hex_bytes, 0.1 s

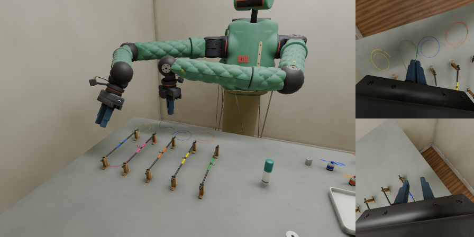R -305 355 697, -40 82 -41, -71 0 70, 30. L -42 390 864, 1 100 -2, 63 -2 -77, 1. Camera 1304, -1 44 90, 100 2 0

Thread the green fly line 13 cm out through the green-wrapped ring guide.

8007FF800800800800BA280182776D7E77ED8E6F6F
